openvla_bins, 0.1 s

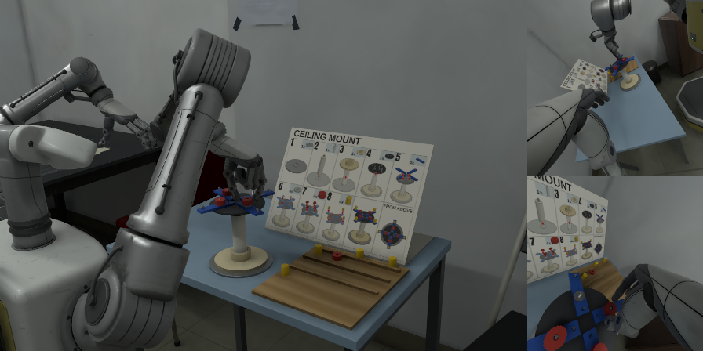R -41 45 1210, 4 95 31, 95 6 -31, 16, tips 15 28 134, 18 73 135, 7 48 69, -11 46 61. L -394 -72 1482, 5 95 31, -92 -7 37, 104, tips 6 35 118, 25 -136 118, 7 -137 118, -12 -138 114. Base. Camera 611, -5 -95 -31

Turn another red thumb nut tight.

128 128 128 126 88 115 42 128 128 128 128 128 128 127 129 128 128 127 130 128 128 128 128 128 128 255 128 128 128 128 128 128 128 128 128 128 128 128 128 128 128
